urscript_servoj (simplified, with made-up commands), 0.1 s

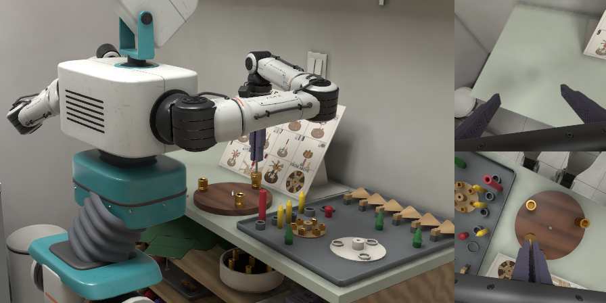R joints 93 14 -83 90 93 -98 -114, 446 -14 140, 0 0 -100, -17 98 0, 5. L joints -19 63 47 133 -115 103 -142, 371 474 158, 47 17 -87, 34 -94 0, 128. Torso joints 309. Base. Camera -683 -1168 618, 64 72 -28, 75 -66 2
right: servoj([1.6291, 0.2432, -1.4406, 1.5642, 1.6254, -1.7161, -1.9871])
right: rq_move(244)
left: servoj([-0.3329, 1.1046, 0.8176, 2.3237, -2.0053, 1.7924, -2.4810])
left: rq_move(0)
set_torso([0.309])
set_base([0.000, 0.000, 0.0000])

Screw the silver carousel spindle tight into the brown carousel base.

right: servoj([1.6235, 0.1842, -1.4306, 1.5671, 1.6255, -1.7194, -2.2831])
right: rq_move(255)
left: servoj([-0.3327, 1.1039, 0.8190, 2.3240, -2.0047, 1.7931, -2.4816])
